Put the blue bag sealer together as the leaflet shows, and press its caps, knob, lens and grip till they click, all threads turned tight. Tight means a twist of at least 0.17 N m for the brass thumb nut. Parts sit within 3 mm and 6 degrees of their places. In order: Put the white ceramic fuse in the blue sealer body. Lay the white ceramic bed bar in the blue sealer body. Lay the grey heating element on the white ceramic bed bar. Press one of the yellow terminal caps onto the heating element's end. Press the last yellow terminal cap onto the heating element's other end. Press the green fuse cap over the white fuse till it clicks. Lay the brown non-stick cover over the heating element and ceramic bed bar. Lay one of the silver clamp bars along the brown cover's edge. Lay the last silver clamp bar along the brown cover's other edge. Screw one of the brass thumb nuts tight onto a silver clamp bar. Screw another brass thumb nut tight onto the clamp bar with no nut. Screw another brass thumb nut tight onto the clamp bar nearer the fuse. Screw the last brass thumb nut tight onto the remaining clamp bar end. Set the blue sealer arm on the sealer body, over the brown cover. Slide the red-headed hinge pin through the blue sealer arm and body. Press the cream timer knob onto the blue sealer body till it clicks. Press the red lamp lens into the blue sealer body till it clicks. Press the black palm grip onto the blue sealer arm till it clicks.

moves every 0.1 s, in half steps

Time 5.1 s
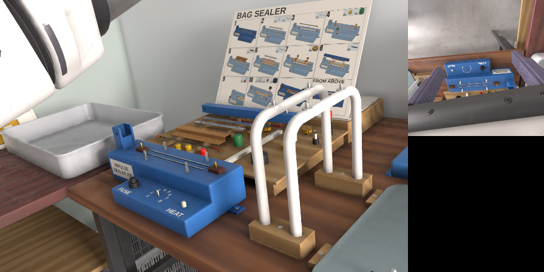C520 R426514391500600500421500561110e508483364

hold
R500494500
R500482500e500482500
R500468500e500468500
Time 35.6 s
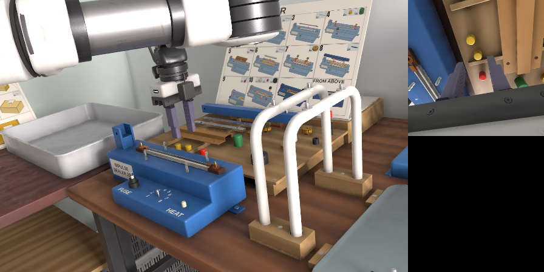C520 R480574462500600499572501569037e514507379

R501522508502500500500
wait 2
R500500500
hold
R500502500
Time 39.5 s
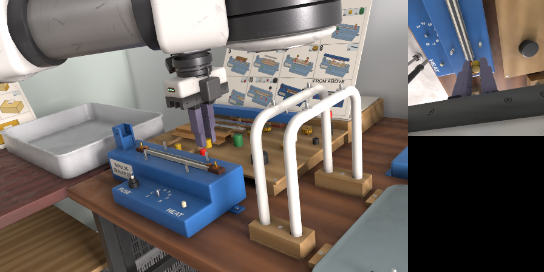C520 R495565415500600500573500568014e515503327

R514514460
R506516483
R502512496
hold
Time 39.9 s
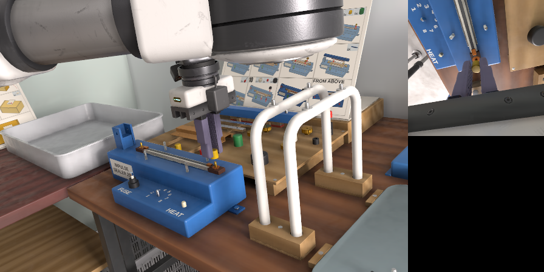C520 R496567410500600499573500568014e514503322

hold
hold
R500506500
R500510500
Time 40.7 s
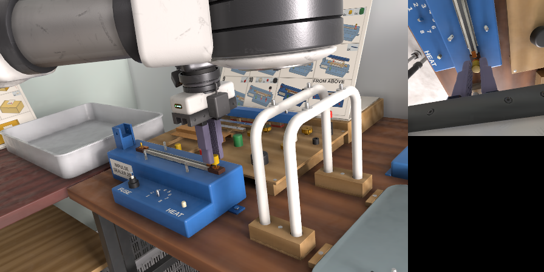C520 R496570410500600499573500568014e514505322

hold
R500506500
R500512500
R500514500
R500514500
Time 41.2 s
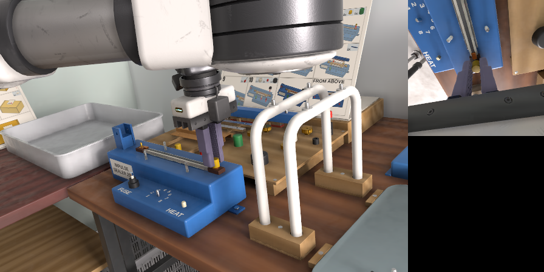C520 R496572410500600499573500568014e514505322

R500516500
R500520500
hold
hold
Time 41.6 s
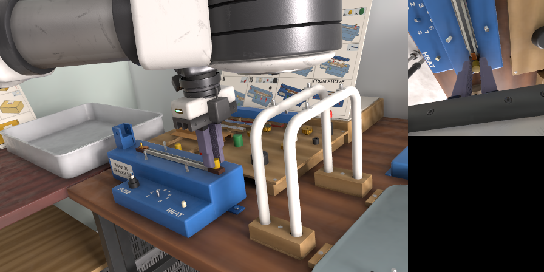C520 R497572410501600500573499568014e514506322

R500512500500502502500
R500504500
R500500500
R500496500
R500494500
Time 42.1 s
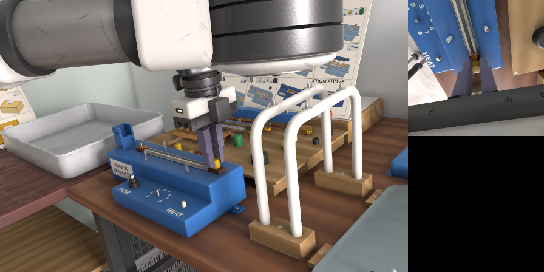C520 R497572410500600500573500568014e513506321

hold
hold
R500496500
R500498500500500500510
R500500500500500500508
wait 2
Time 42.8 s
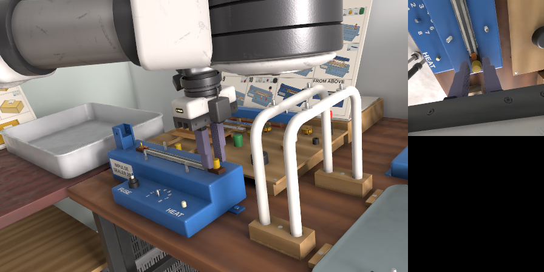C520 R497572410500600500573500568022e513505321

hold
hold
R500484500
R497470506
R484468538
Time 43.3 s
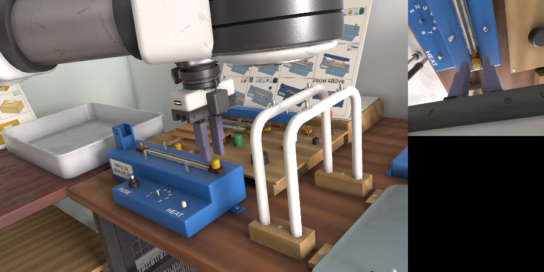C520 R496569410500600500573500568022e514504322

R472478574500500500515
R462488595e524504610
R459494601
R459496603
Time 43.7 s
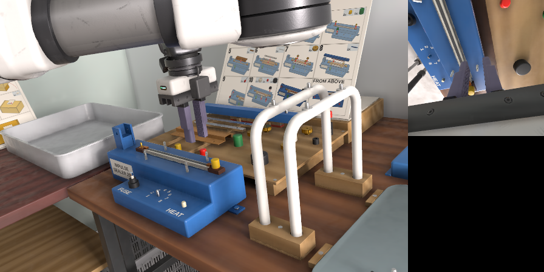C520 R489565428500600500574500568023e518504343

R461498603
R461504603
R459508601
R461516599500502500500
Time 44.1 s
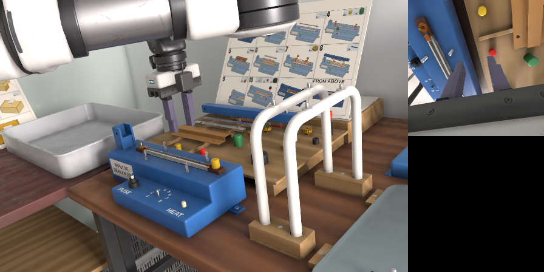C520 R481566450500600499574501568037e517504367

R464524593
R472536574
R480544551
R491538527
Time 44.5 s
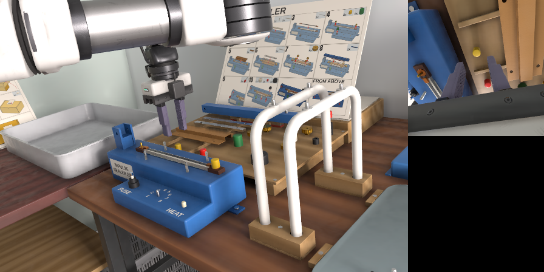C520 R474574466499600499574501567037e512507384

R497526510
R500514500
R500506498
hold
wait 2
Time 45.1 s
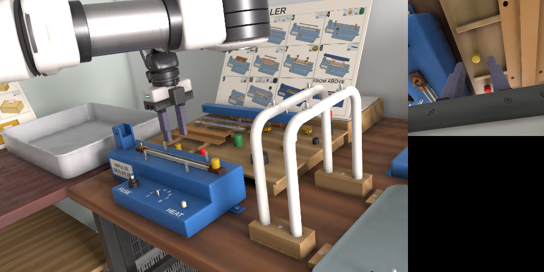C520 R474576467499600499574501567037e511509385

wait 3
R502508500
R502516500500502500500
R500526500
R500530500
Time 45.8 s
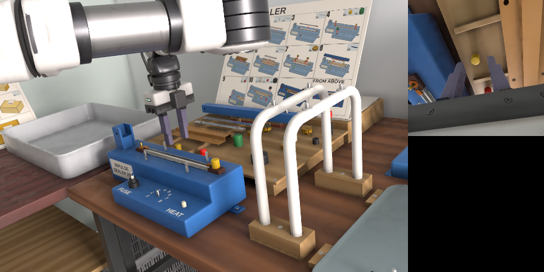C520 R474579467500600499575501566037e511511385

R500526498
R500516500
R500506500
R500502500
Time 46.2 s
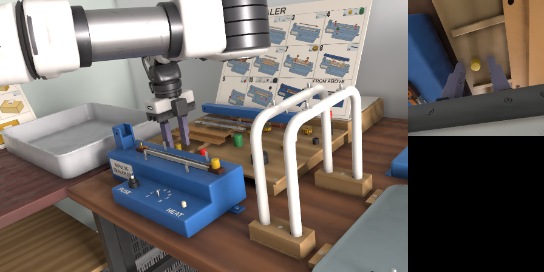C520 R474583467499600499575501566037e511512385

hold
hold
R500500500500500500463
hold
hold
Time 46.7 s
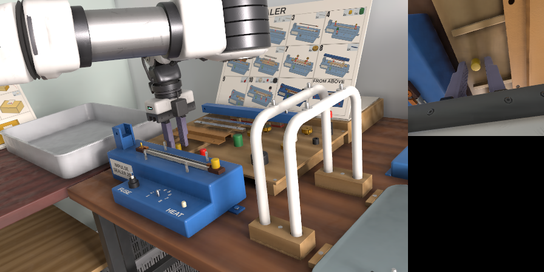C520 R474583466499600499575501566021e511512385

hold
hold
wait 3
R500488500
R500470500
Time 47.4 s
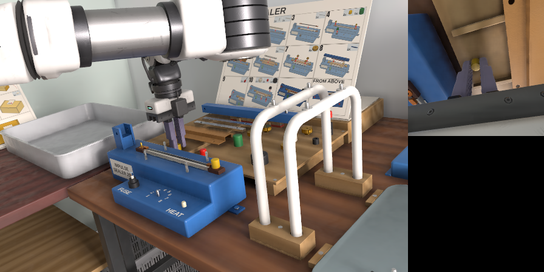C520 R474582466499600499575501566014e511512385

R496444496e504480496
R489426489
R473424475
R455436459500502500500
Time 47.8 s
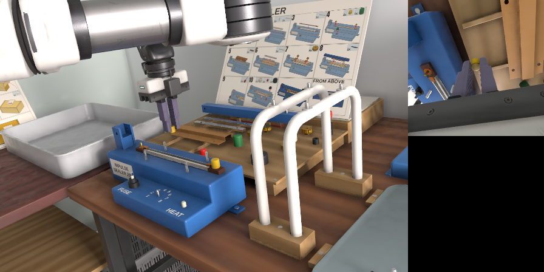C520 R471569464500600500575500566014e512506383

R442462446
R439486442
R446506448
R459514458
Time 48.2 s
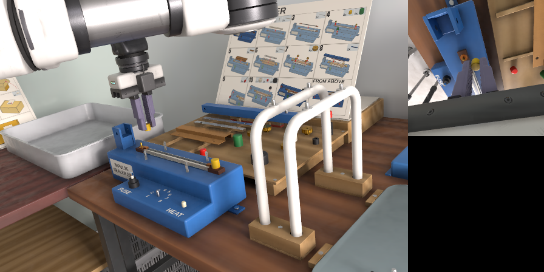C520 R459564453500600500575500566014e513503380

R475518477
R491516491
R498510500
R500504500
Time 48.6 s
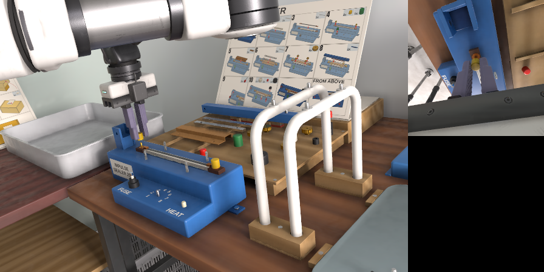C520 R456567450500600500575500566014e513505380

hold
hold
R500506502
R500512502
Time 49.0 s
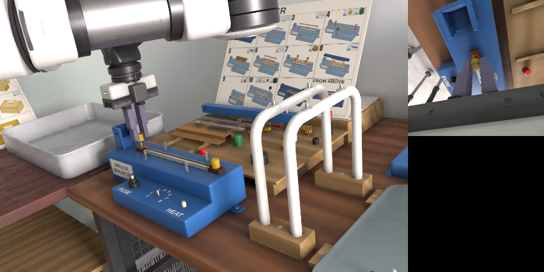C520 R456568450500600500575500566014e513505380

R500514500
R500510500
R500506500
hold
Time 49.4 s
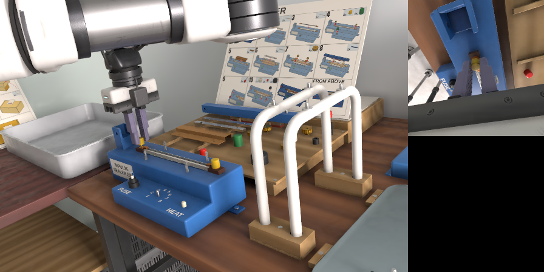C520 R456570450500600500575500566014e513506380

hold
hold
R502504500
R502510500
R500514500
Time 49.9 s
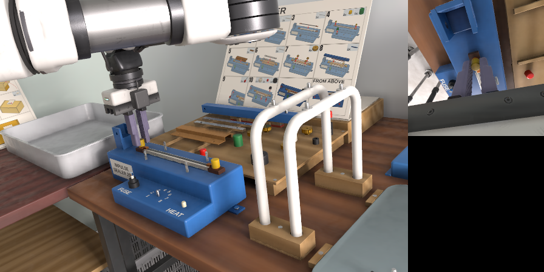C520 R456571450500600500575500566014e513506380

R500516500
R500516500
R500520500
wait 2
R502512500
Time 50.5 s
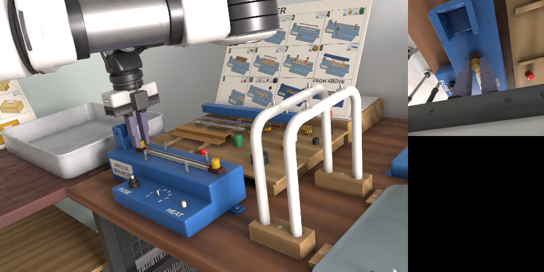C520 R456572450500600500575500566014e513507380

R500506500
R500500500
R500496500
R500494500
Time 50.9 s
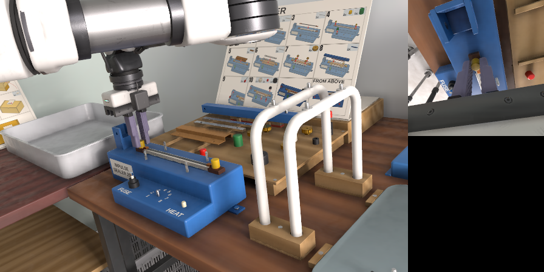C520 R456572450500600500575500566014e513507380

hold
hold
R500498500
R500500500500502500510
R500500500500502500508
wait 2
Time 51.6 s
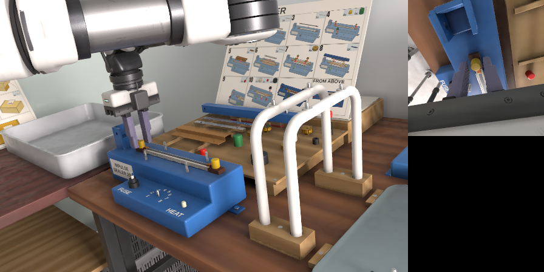C520 R456572450500600500576500565023e513507380

hold
hold
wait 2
R502484500
R510468501
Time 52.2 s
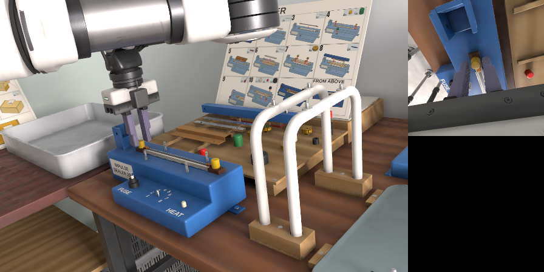C520 R457570450500600500576500565022e513506380

R545466509
R582476517500500500522e508492467
R607488522e512502460
R613494523
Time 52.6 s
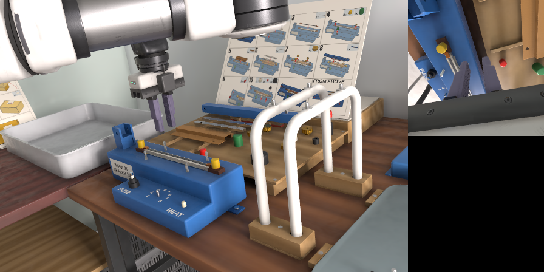C520 R474565453499600500576501565022e515504374

R615498521
R613502519
R613508521
R609516522500502498500
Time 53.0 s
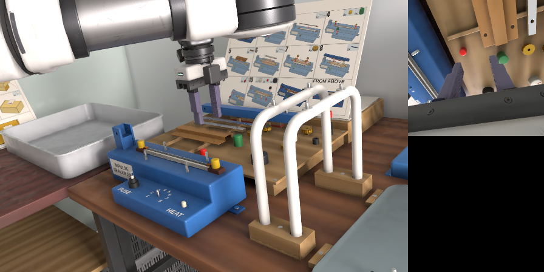C520 R495566457499600500576501565044e516504370

R591528518
R566534513
R537534508
R514528502
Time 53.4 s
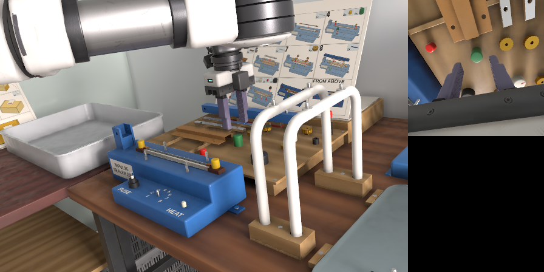C520 R510572460499600499576501565044e516507370

hold
R500504500
hold
hold
R498510500
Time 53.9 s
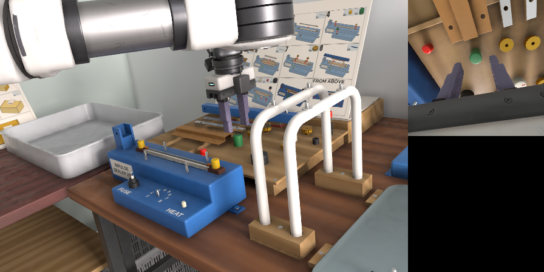C520 R510574460500600500576500565044e516508370

R498520500500502500500
R500530500
R500532500
R500526500
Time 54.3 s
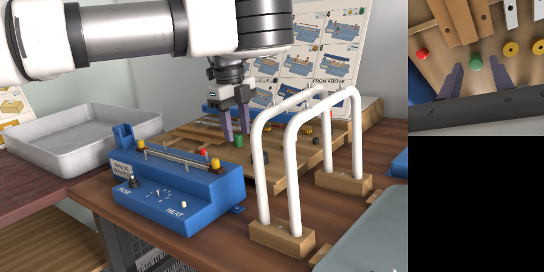C520 R510580460500600499577501564044e516510371

R500518500
R500510500
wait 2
R500500500500500500460
R500500500500500500460
R500500500500500500460
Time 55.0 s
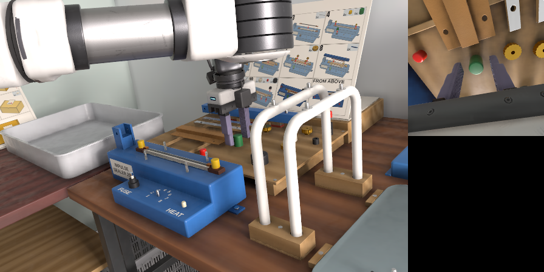C520 R510582460500600500577501564044e516512371

hold
R500500500500500500462
hold
hold
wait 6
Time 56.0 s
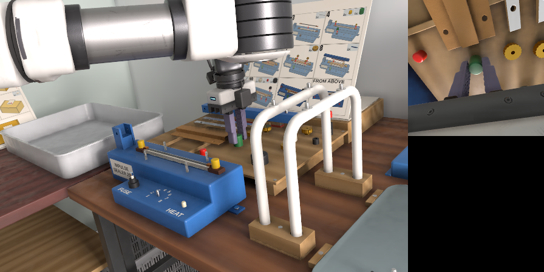C520 R510582460500600500577501564021e516512371

R500482500
R494464497
R470448481e506480479
R441446462
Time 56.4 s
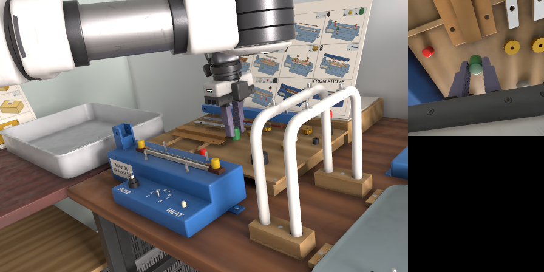C520 R507575459500600500577500564021e516509369

R420458449
R407472442
R403486439
R400494437500502502500
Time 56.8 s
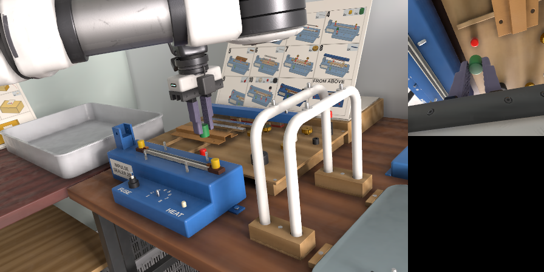C520 R490569447501600500577499564021e518505361

R400500437
R400502437e499506490
R401504439e500508498
R405506440e497508508
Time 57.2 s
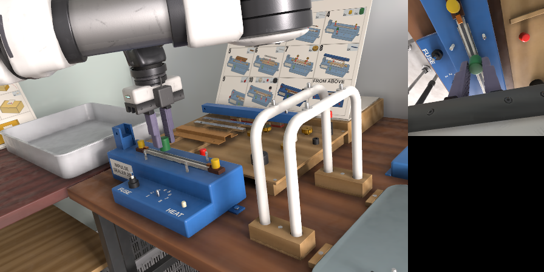C520 R469569434501600501577499563021e518505358

R416508447e497508512
R433510457e496508517
R457514473e497508512
R478518486e497512508
